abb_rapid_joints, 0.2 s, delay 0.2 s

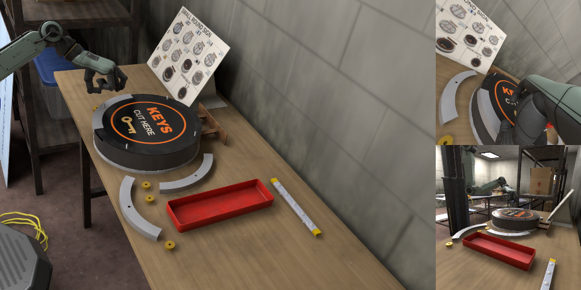R joints -9 -6 120 -38 -78 41, 540 -56 125, 16 -21 -97, 77 -59 25, 27, tips 22 25 129, 22 88 130, 8 52 89, -13 48 79. Torso joints 708. Base. Camera -54 -1223 908, 57 57 -59, 78 -61 16
MoveAbsJ [-8.7,-6.3,120.0,-38.1,-77.7,41.4], vmax, fine, tool0;
g_MoveTo 26.6;
Set_thumb [22.2,24.6,128.9];
Set_index [22.3,88.3,130.3];
Set_middle [8.1,52.2,89.3];
Set_ring [-13.2,48.3,79.4];
Set_torso [708.3];
Set_base [0.0,0.0,0.0];

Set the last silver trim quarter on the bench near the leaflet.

MoveAbsJ [-12.4,-7.4,116.1,-47.9,-82.9,59.6], vmax, fine, tool0;
Set_thumb [22.0,24.7,128.9];
Set_index [22.0,88.6,130.2];
Set_middle [8.1,52.3,89.4];
Set_ring [-13.3,48.9,78.7];
Set_base [-0.1,0.0,0.0];
